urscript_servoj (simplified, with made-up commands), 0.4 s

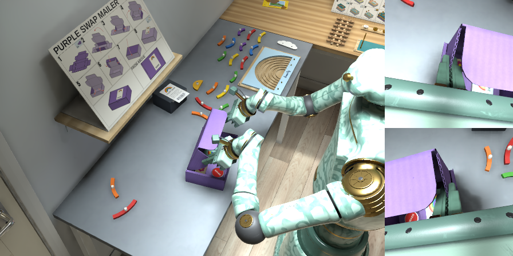R joints 33 17 -36 117 40 -113 75, 538 -131 150, 70 1 -72, 1 -100 0, 2. L joints 68 26 -79 112 57 -109 114, 535 78 151, 69 1 -72, 1 -100 -1, 2. Torso joints 336. Base. Camera 307 901 1272, 22 -63 -74, -95 -31 -1
right: servoj([0.5809, 0.2881, -0.6229, 2.0364, 0.6937, -1.9678, 1.3169])
right: rq_move(250)
left: servoj([1.1843, 0.4620, -1.3774, 1.9539, 0.9872, -1.9057, 1.9968])
left: rq_move(250)
set_torso([0.336])
set_base([0.000, 0.000, 0.0000])

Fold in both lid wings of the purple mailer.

right: servoj([0.4481, 0.4080, -0.8097, 2.0834, 0.1864, -1.6011, 1.4469])
right: rq_move(255)
left: servoj([1.0755, 0.4556, -1.5461, 1.9978, 0.5428, -1.9202, 2.2241])
left: rq_move(255)
